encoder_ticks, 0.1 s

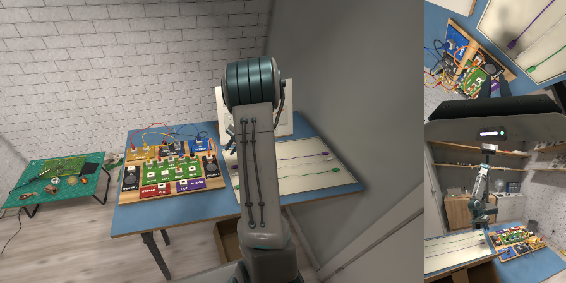R joints 5 36 -24 103 46 57 -5, 560 -112 945, 13 37 -92, -75 -57 -33, 17. Torso joints 533. Base. Head -16 43. Camera 3 127 1550, 71 -20 -68, -28 -96 0
2101,2457,1777,3217,2569,2691,1996,17,533,0,0,2048,1865,2535

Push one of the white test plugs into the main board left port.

2138,2492,1777,3186,2584,2766,2046,17,533,0,0,2048,1865,2535
